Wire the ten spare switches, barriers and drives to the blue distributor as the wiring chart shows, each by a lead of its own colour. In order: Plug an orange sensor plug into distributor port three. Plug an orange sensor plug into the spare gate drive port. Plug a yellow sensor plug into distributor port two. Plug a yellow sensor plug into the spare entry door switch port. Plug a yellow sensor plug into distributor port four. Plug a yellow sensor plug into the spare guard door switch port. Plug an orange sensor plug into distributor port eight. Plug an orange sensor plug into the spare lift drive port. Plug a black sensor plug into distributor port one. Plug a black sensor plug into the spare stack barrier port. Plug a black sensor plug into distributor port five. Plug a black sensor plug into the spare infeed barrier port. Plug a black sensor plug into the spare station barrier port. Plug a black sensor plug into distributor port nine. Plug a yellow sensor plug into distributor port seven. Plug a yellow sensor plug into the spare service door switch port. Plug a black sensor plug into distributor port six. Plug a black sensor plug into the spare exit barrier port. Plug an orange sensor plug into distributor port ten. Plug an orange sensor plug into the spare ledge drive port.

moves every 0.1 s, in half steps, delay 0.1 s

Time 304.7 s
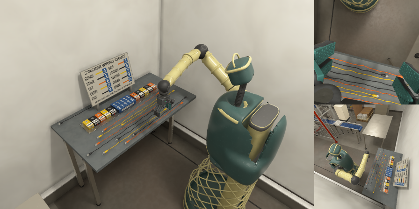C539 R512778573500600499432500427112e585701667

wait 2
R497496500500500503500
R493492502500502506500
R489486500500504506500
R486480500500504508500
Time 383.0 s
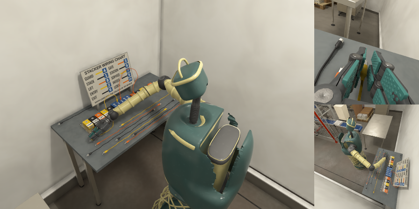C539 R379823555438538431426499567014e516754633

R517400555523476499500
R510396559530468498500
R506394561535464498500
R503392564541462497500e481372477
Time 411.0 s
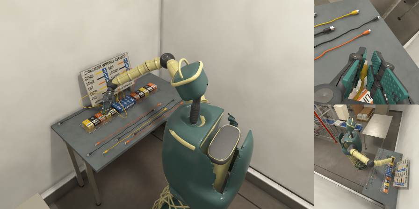C539 R396798593480575437402479505013e516703630

R439462498535450495500e396472421
R438466499534452496500
R438472499535454498500
R441484499538456503500
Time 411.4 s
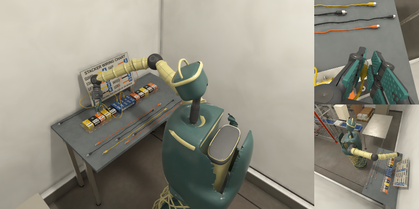C539 R385791593501587452406484469013e494697614

R443498499543460510500
R448518500547468517500
R453540503547474526500e473468453
R459558503546480533500e485468464
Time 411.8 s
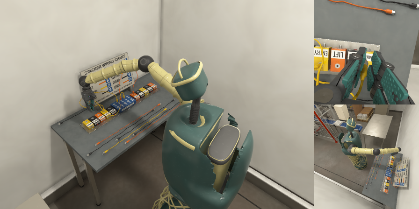C539 R371791593506599485423495437013e480692598

R466564501543486536500e485466461
R473560499538490533500e479466450
R477548498531492529500
R483534498522494521500
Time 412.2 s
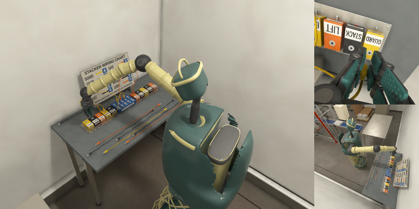C539 R363804594482597516431499428013e476686589

R490520499513496512500
R497510500506498505500
hold
hold
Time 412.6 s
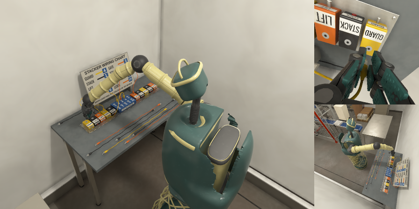C539 R361809594472592526433500426013e472683581

R496520496
R491542495
R491548495
R497538497
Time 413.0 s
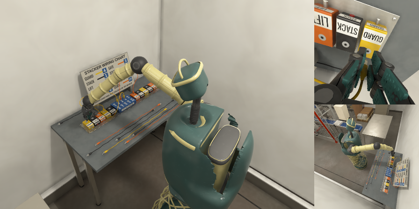C539 R360814593472593526433500426013e470686580

R501526499e493518502
R503516500e497514506
R501510501499500499500
R500508500496500496500
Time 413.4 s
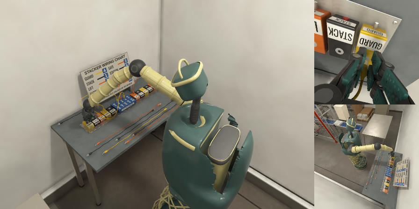C539 R360820593472592526433500426013e468691580

R500504500493500490500
R500506500488500486500
R499506499485500483500
R499508499483500484500
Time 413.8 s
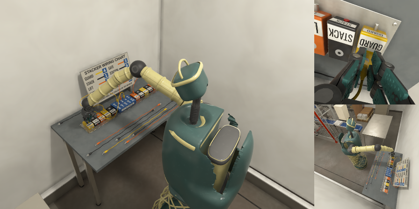C539 R359821593478595521433501426014e469695584

R501514499487498488500
R504520498
R504522498
R501524499
